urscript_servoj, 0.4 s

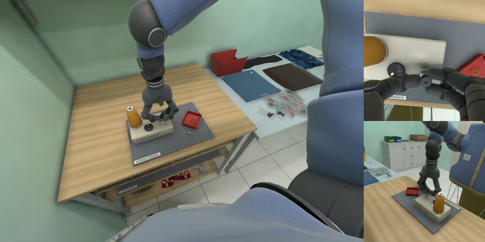R joints 129 20 -119 133 -56 17 -81, 524 -21 92, 0 0 -100, 17 -98 0, 7, tips 0 -16 158, 15 13 160, -15 12 160. Torso joints 516. Camera 129 -21 546, 61 -14 -78, -23 -97 0
servoj([2.2499, 0.3490, -2.0782, 2.3165, -0.9695, 0.3036, -1.4188])
rq_move(244)
set_thumb([0.000, -0.016, 0.158])
set_index([0.015, 0.013, 0.160])
set_middle([-0.015, 0.012, 0.160])
set_torso([0.516])

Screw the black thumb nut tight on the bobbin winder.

servoj([2.2293, 0.3577, -2.0551, 2.3115, -0.9981, 0.3018, -0.6285])
rq_move(255)
set_thumb([0.000, -0.013, 0.157])
set_index([0.015, 0.009, 0.158])
set_middle([-0.015, 0.009, 0.159])
